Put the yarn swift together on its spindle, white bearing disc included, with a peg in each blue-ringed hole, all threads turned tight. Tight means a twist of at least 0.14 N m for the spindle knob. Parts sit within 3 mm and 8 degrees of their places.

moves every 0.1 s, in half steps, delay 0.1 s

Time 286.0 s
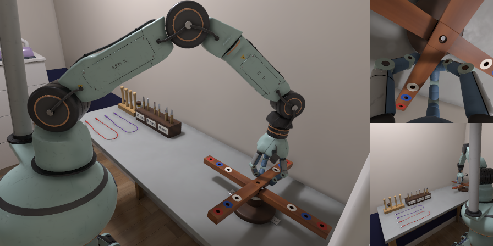C526 R571623407490599493432498573021t500469646i506511641m494511641e505512409

hold
R502502501502500501500
R501504503
R500506500
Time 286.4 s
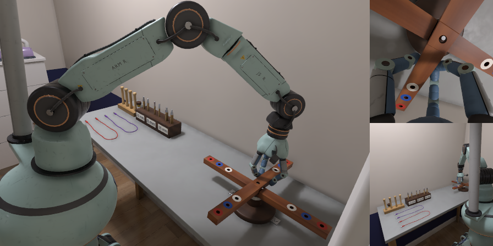C526 R571624408490599494432497573021t500469646i506511641m494511641e505513409

R500504500
R500504500
R501504498
hold
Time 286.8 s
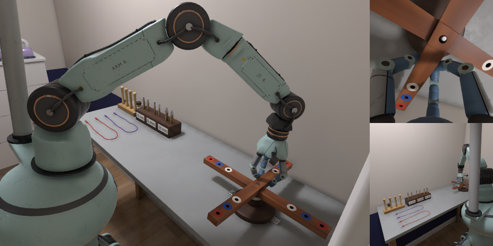C526 R571625407490599494432497573021t500469646i506511641m494511641e505513409

R499502497501500498500
R499502497500500494500
R498504499500500489500t500537480i479481478m521481478
R497504501500500489500
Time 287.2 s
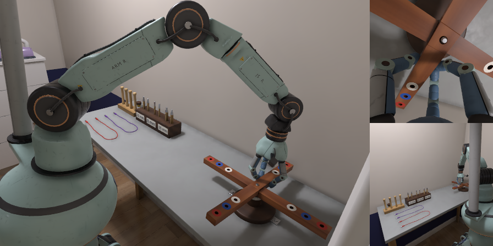C526 R571626407494600495432500573021t500470646i506511641m494511641e504511409

R499504502498500493500
R500504500500500496500
R500502500t500536481i480480479m519480480
hold
